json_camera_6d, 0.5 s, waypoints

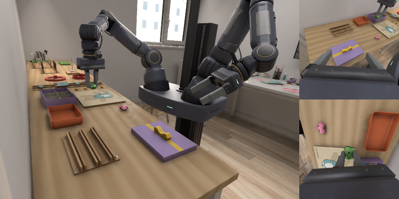R -264 -68 806, -6 95 32, -74 17 -65, 25. L 163 -17 581, -86 49 15, -2 -32 95, 110. Base. Camera 1115, 7 -94 -32
{"right": {"position": [-0.264, -0.068, 0.806], "rotation": [0.673, 0.276, -0.686, -0.737, 0.170, -0.654], "gripper": 0.025}, "left": {"position": [0.163, -0.017, 0.581], "rotation": [-0.516, -0.807, -0.287, -0.022, -0.323, 0.946], "gripper": 0.110}, "base": [0.000, 0.000, 0.000]}

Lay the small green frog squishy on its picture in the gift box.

{"right": {"position": [-0.445, -0.102, 0.871], "rotation": [0.625, 0.289, -0.725, -0.778, 0.155, -0.609], "gripper": 0.025}, "left": {"position": [0.163, -0.017, 0.581], "rotation": [-0.516, -0.807, -0.287, -0.022, -0.323, 0.946], "gripper": 0.110}, "base": [0.000, 0.000, 0.000]}
